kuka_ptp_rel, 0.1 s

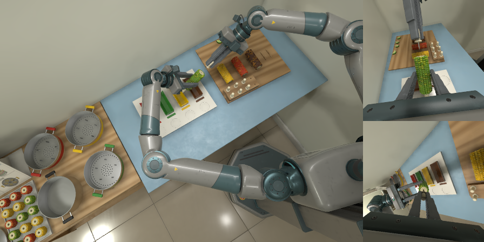R joints 109 -5 -102 59 -34 56 69, 636 290 265, -12 70 -71, -37 -69 -62, 14. L joints 95 69 -88 86 -49 76 -65, 620 381 183, 13 -70 -71, -98 -18 0, 45. Torso joints 617. Base. Camera 187 499 1086, 26 -1 -96, -27 -96 -7

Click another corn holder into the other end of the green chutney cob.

R: PTP_REL {A1 -0.45, A2 -0.67, A3 -0.19, A4 -0.26, A5 -0.21, A6 -0.57, A7 0.06}
R: GRIP(0.1)
L: GRIP(33.2)
